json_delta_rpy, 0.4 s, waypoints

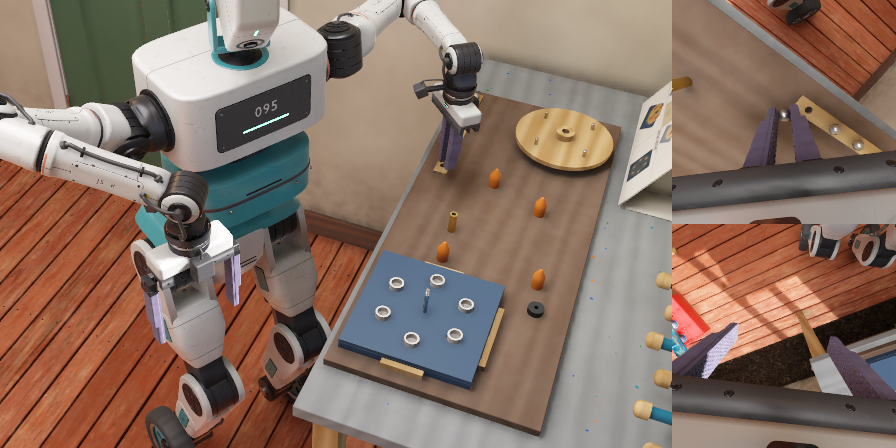R 350 -280 181, 0 0 -100, 0 100 0, 128. L 204 436 77, 0 0 -100, -96 27 0, 18. Base. Camera 1240 -733 1312, -56 47 -68, 61 79 4

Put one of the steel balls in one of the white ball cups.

{"right": {"position": {"x": 0.1, "y": -0.3, "z": -0.3}}, "left": {"position": {"x": 109.2, "y": -93.4, "z": 35.2}, "rotation": {"roll": -0.2, "pitch": 0.0, "yaw": 0.0}, "grip": 0.08}, "base": {"forward": -0.1, "left": 0.0, "turn_left": 0.0}}
